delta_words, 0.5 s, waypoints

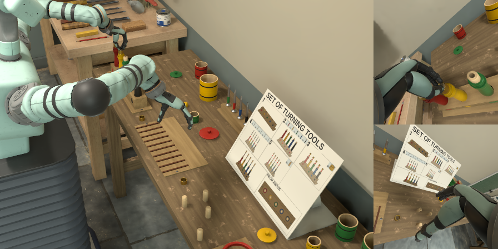R -39 881 1245, 0 100 1, 96 0 -27, 81, tips 13 -10 103, 18 89 104, 3 90 105. L -289 967 1927, 1 100 0, -69 1 -72, 4, tips 13 -34 103, 20 -49 104, 5 -50 104. Base. Camera 1146, 0 58 81, 100 0 0

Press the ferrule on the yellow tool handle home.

R right 1 away 2 tipaway 0t500500500 L left 1 down 18 tipnear 1 tipleft 1 open 30t499524503i501497501m500491504 B500500500
